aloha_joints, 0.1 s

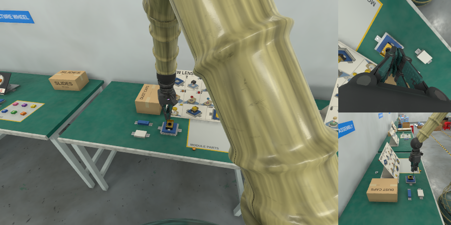R joints 143 -14 -4 108 23 -38 168, 710 -157 141, -1 0 -100, 3 100 0, 2. Torso joints 610. Base. Camera 132 -21 667, 73 -19 -65, -25 -97 0
[2.492, -0.248, -0.071, 1.887, 0.403, -0.655, 2.939, 0.02, 0.610, 0.000, 0.000, 0.000]

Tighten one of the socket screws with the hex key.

[2.490, -0.248, -0.070, 1.886, 0.403, -0.655, 2.940, 0.14, 0.610, 0.000, 0.000, 0.000]
